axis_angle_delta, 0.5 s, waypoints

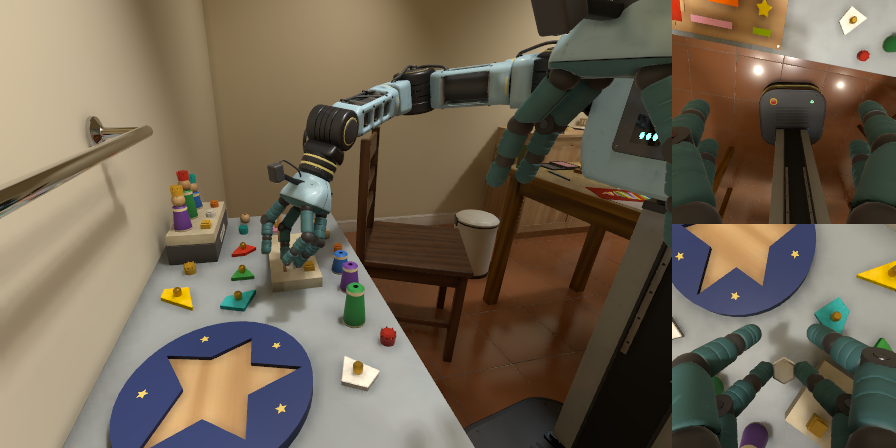R 583 -271 109, 46 22 -86, 43 -90 0, 34, tips 19 -25 131, 19 26 131, -19 16 133, -19 -17 133. L 432 58 296, 0 0 -100, 0 -100 0, 112, tips 19 66 131, 19 -66 131, -19 -66 131, -19 66 131. Base. Camera 700 203 368, -37 -84 -39, -92 39 2

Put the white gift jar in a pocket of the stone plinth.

right position: -3.6 -8.3 7.9; rotation: 0.05 -0.17 -0.98 19.8; gripper: 3.4; thumb: 0.0 -0.1 0.0; index: 0.0 0.0 0.0; middle: 0.0 -0.4 -0.1; ring: 0.0 0.4 -0.1
left position: 0.0 0.0 0.0; rotation: 0.78 -0.63 0.00 0.1
base: 0.0 0.0 0.0
